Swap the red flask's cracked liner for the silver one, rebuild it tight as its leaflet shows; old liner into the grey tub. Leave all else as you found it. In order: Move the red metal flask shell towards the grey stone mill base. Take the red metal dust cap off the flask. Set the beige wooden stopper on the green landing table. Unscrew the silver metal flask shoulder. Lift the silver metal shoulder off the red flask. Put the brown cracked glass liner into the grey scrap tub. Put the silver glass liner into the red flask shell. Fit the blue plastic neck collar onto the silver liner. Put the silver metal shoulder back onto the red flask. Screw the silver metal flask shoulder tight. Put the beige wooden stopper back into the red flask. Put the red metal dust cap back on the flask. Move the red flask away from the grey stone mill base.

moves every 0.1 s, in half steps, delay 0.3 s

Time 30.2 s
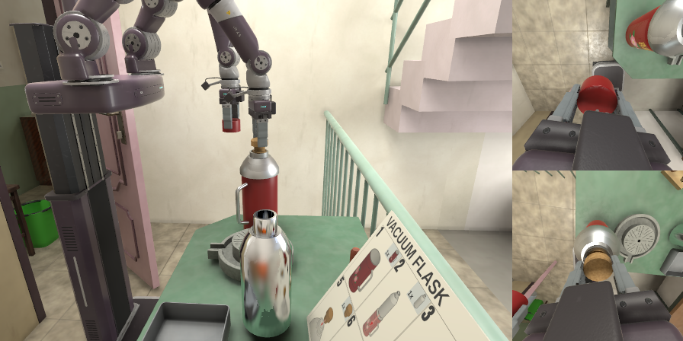C520 R503562485500600500523500403050e457452475 L478558533500600499473499404064e454435540

hold
hold
hold
R496498499
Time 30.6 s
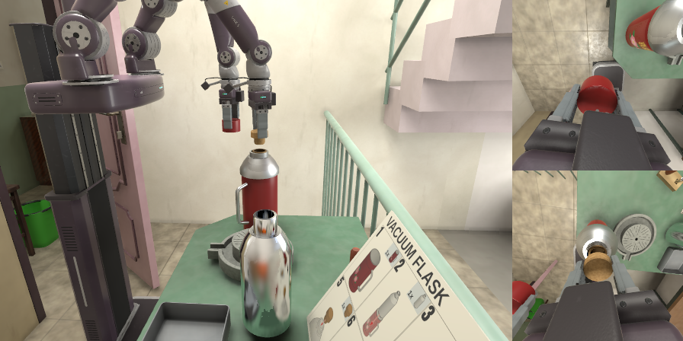C520 R503556485500600500523500403050e456448475 L477558533500600499473499404064e454435540

R493496499
hold
hold
hold
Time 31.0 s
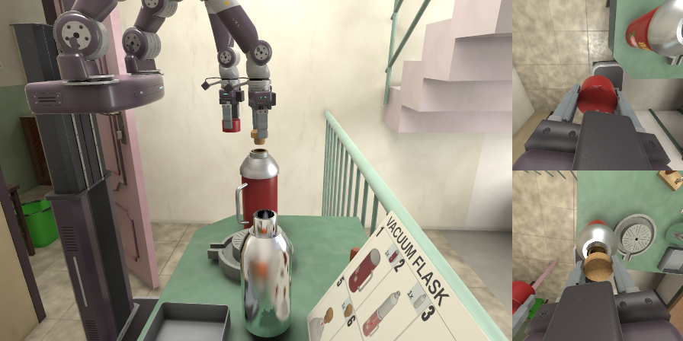C520 R502556485500600500523500403050e456448475 L478558533500600499473499404064e454435540

R488492476500506500500
R476488449500512500500
R465492425500520500500
R458500407500524500500 L495500496
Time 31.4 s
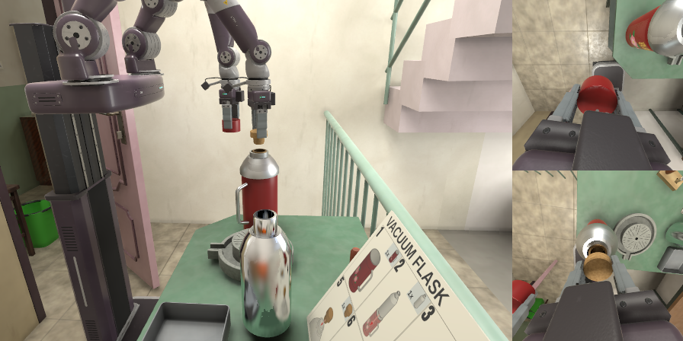C520 R502556485500600500522500403050e455448475 L478558533500600499473499404064e454435540

R458518404500526500500 L493514487501504498500
R459538405497526500500 L492530474502508501500
R460556414497526500500 L489550459500516500500
R464570422497524500500 L486566446498520499500
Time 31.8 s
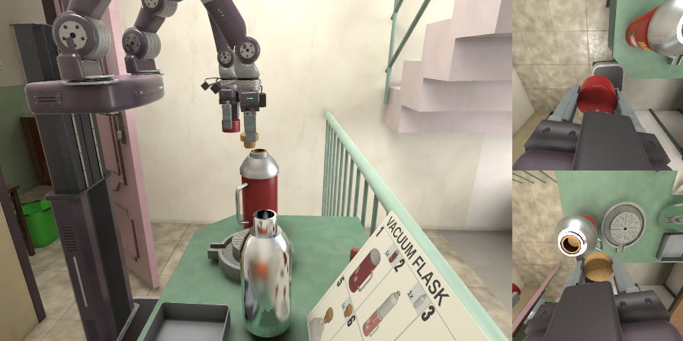C520 R495555468501600501507501400050e452443466 L477558533500600499473499404064e454435540

R468576427497524500500 L481574440498522499500
R470578431498524499500 L478578437500522500500
R467580432498524499500 L479580436500522500500
R467580432498524499500 L480580434498522499500
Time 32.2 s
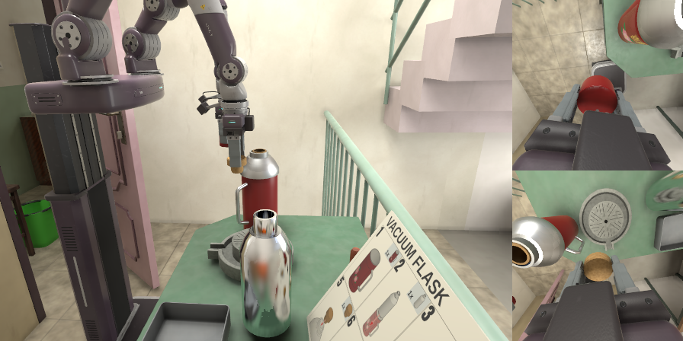C520 R487569450500600500488500401050e454448455 L475571523500600500461500408064e458445531

R469580433498524499500 L480578437498522499500
R469582433498524499500 L480580437498522499500
R470580434498524499500 L480580437498522499500
R469580433497524500500 L479582436498522499500e486584443
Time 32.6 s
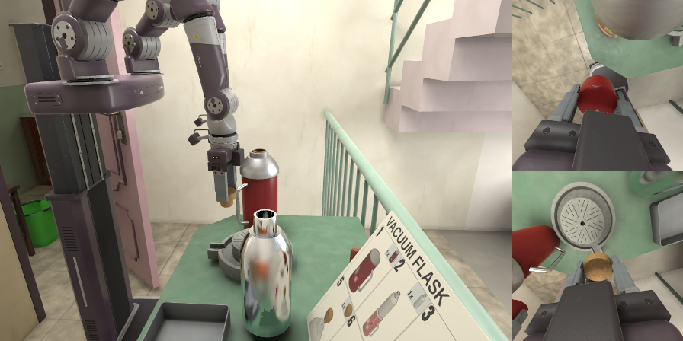C520 R480586435500600501470501405050e457461443 L471589509499600501446500416064e460461517

R469580433497524500500 L479580436498520499500
R470580434498524499500 L479580439498518499500
R470578437498524499500 L482576441497516498500
R473574444498520499500 L484572449496514499500
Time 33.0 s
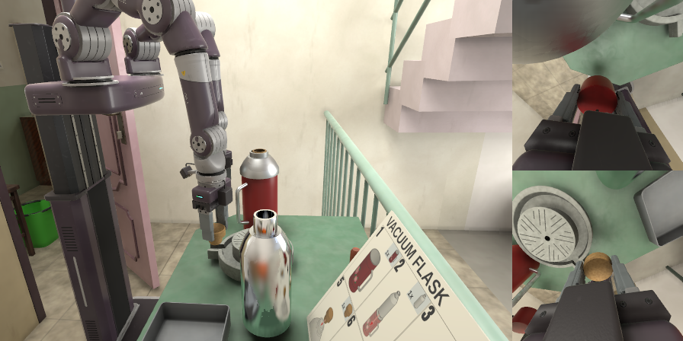C520 R473604420499600501454500411050e456478431 L467607494499600502433501425064e457479505

R481566463497512498500 L487564467497510500500
R492556484496506499500 L494552488
R497542498 L498538499
R499528502 L502526501
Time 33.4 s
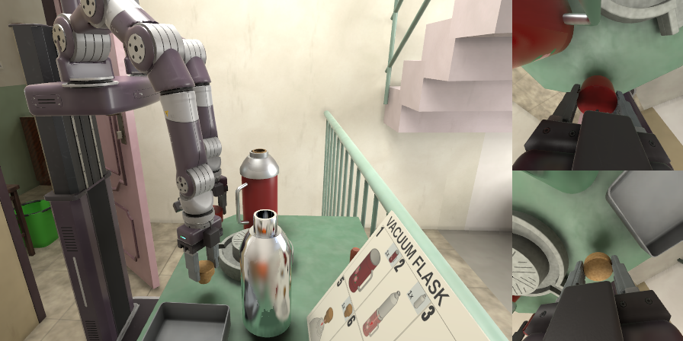C520 R468621407500600501440501420050e452495420 L463624482499600501425500433064e450498497

R499512502 L499512502
R497502500501500498526 L497502500498500499526
hold
hold
